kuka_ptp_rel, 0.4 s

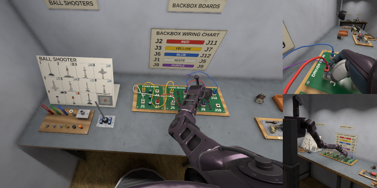R joints 33 2 51 58 -56 -39 96, 533 -488 881, 59 -18 -78, -32 -95 -3, 4, tips 11 27 104, 15 50 106, 5 38 53, -9 36 47, -18 35 43. Torso joints 814. Base. Camera 123 -16 1525, 58 -11 -81, -19 -98 0

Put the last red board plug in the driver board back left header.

PTP_REL {A1 0.37, A2 0.17, A3 0.25, A4 -1.68, A5 -2.36, A6 0.45, A7 2.84}
GRIP(0.0)
